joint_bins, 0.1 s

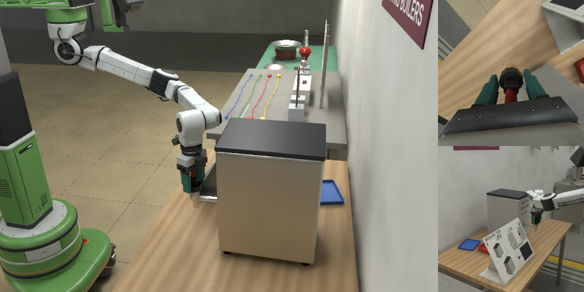R joints -8 69 81 60 -67 -87 -24, 869 -257 188, 0 0 -100, 43 90 0, 54. Torso joints 550. Base. Camera 1245 -1320 888, -23 87 -44, 97 25 -3

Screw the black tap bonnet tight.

129 125 122 127 133 125 85 148 128 128 128 128
